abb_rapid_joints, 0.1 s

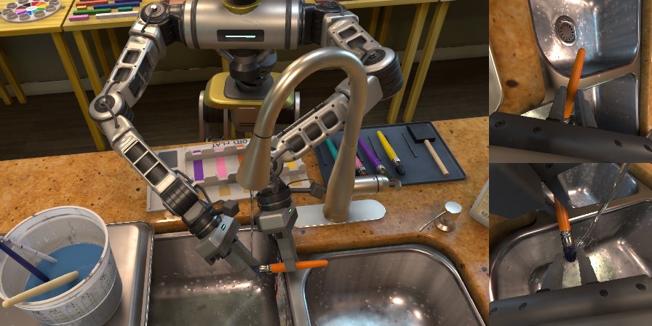R joints 73 16 -85 63 -83 34 -55, 612 53 880, 36 69 -62, 92 -17 35, 24. L joints 99 18 -115 79 63 -71 -26, 613 134 914, 54 28 -79, 84 -21 50, 16. Torso joints 385. Base. Camera 1045 102 1626, -70 -8 -71, -8 100 -4
T_ROB_R: MoveAbsJ [72.8,16.3,-85.5,63.1,-82.9,33.6,-54.8], vmax, fine, tool0;
T_ROB_R: g_MoveTo 23.8;
T_ROB_L: MoveAbsJ [98.8,17.7,-115.3,79.2,63.2,-70.6,-26.2], vmax, fine, tool0;
T_ROB_L: g_MoveTo 15.5;
Set_torso [385.1];
Set_base [0.0,0.0,0.0];

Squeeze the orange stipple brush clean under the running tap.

T_ROB_R: MoveAbsJ [72.8,16.4,-85.5,63.1,-82.9,33.5,-54.7], vmax, fine, tool0;
T_ROB_L: MoveAbsJ [98.8,17.8,-115.2,79.2,63.3,-70.5,-26.2], vmax, fine, tool0;
T_ROB_L: g_MoveTo 0.0;
Set_base [-0.1,0.0,0.0];
